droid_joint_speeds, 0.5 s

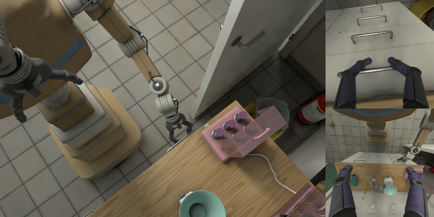R joints 162 -18 -136 65 27 90 164, 281 43 644, 0 0 -100, 0 100 0, 126, tips 0 -74 146, 0 74 147. L joints 8 17 -11 73 -12 -45 -69, 468 341 45, 54 3 -84, 5 100 7, 38, tips 0 28 146, 0 -27 147. Torso joints 596. Camera 596 122 1193, -24 19 -95, 61 79 0

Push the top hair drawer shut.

[0.00, 0.00, 0.00, 0.00, 0.00, 0.00, 0.00, 0.00, 0.000, 0.000, 0.000, 0.000, 0.000, 0.000, 0.01, 0.00, -0.01, -0.02, 0.01, -0.01, 0.01, 0.68, 0.000, 0.000, 0.000, 0.000, 0.000, 0.000, 0.000]
